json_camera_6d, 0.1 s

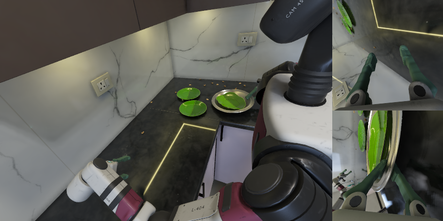R 548 -80 987, -72 51 47, 69 62 38, 2. L -173 240 624, 31 12 94, -9 99 -9, 60. Camera 642, -15 -80 -58
{"right": {"position": [0.548, -0.080, 0.987], "rotation": [0.096, -0.593, 0.799, 0.686, 0.621, 0.379], "gripper": 0.002}, "left": {"position": [-0.173, 0.240, 0.624], "rotation": [0.947, 0.056, -0.316, -0.090, 0.991, -0.094], "gripper": 0.060}}

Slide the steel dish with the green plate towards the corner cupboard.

{"right": {"position": [0.551, -0.101, 1.015], "rotation": [0.231, -0.602, 0.765, 0.670, 0.668, 0.324], "gripper": 0.000}, "left": {"position": [-0.173, 0.240, 0.624], "rotation": [0.947, 0.056, -0.316, -0.090, 0.991, -0.095], "gripper": 0.060}}
